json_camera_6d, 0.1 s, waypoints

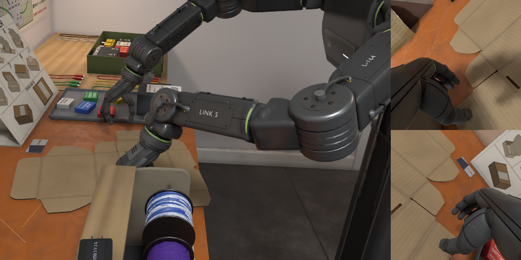R -211 -31 1215, 8 89 46, -97 18 -18, 44, tips 13 11 104, 18 68 106, 3 67 105, -10 68 102, -23 70 92. L -122 126 896, 9 89 46, 97 -19 18, 44, tips 13 -11 104, 18 -68 105, 3 -68 105, -10 -68 102, -23 -70 92. Base. Camera 563, 9 -90 -42
{"right": {"position": [-0.211, -0.031, 1.215], "rotation": [0.238, 0.428, -0.872, -0.968, 0.182, -0.175], "gripper": 0.044, "thumb": [0.013, 0.011, 0.104], "index": [0.018, 0.068, 0.106], "middle": [0.003, 0.067, 0.105], "ring": [-0.010, 0.068, 0.102], "little": [-0.023, 0.070, 0.092]}, "left": {"position": [-0.122, 0.126, 0.896], "rotation": [-0.244, -0.425, 0.872, 0.966, -0.190, 0.177], "gripper": 0.044, "thumb": [0.013, -0.011, 0.104], "index": [0.018, -0.068, 0.105], "middle": [0.003, -0.068, 0.105], "ring": [-0.010, -0.068, 0.102], "little": [-0.023, -0.070, 0.092]}, "base": [0.000, 0.000, 0.000]}

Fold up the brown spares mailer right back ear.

{"right": {"position": [-0.214, 0.008, 1.231], "rotation": [0.237, 0.429, -0.872, -0.968, 0.178, -0.176], "gripper": 0.044, "thumb": [0.013, 0.011, 0.104], "index": [0.018, 0.068, 0.106], "middle": [0.003, 0.068, 0.105], "ring": [-0.010, 0.068, 0.102], "little": [-0.023, 0.071, 0.092]}, "left": {"position": [-0.124, 0.166, 0.911], "rotation": [-0.236, -0.426, 0.874, 0.968, -0.186, 0.171], "gripper": 0.044, "thumb": [0.013, -0.012, 0.104], "index": [0.018, -0.068, 0.105], "middle": [0.003, -0.067, 0.105], "ring": [-0.010, -0.069, 0.102], "little": [-0.023, -0.070, 0.092]}, "base": [0.000, 0.000, 0.000]}
